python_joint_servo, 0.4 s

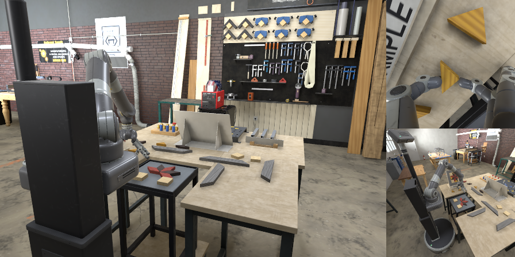R joints -42 50 -20 91 11 50 57, 588 288 15, -1 2 -100, 51 -86 -2, 33, tips 0 -30 158, 30 117 164, 0 26 159, -30 115 165. Torso joints 800. Base. Camera -596 -610 543, 90 36 -24, 38 -93 1
arm.servo_j([-0.738, 0.874, -0.347, 1.589, 0.191, 0.875, 1.001])
arm.gripper.move(0.033)
arm.move_thumb(0.000, -0.030, 0.158)
arm.move_index(0.030, 0.117, 0.164)
arm.move_middle(0.000, 0.026, 0.159)
arm.move_ring(-0.030, 0.115, 0.165)
torso.move(0.800)
base.move(0.000, 0.000, 0.000)

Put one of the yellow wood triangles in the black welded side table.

arm.servo_j([-0.647, 0.865, -0.296, 1.588, 0.137, 0.869, 0.796])
arm.gripper.move(0.030)
arm.move_thumb(0.000, -0.029, 0.157)
arm.move_middle(0.000, 0.025, 0.158)
arm.move_ring(-0.030, 0.117, 0.164)
